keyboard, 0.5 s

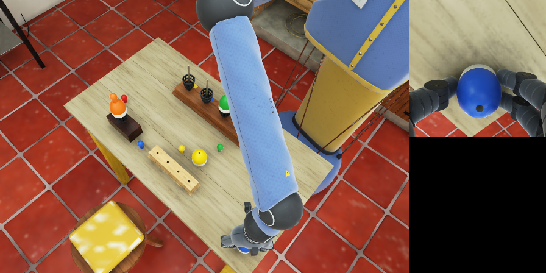R 145 965 150, 0 100 0, 100 0 5, 43, tips 0 -34 176, 15 31 178, -15 32 178. Base. Camera 992, 2 88 47, 100 -2 0

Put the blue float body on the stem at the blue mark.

> a10 r61 w44 x15
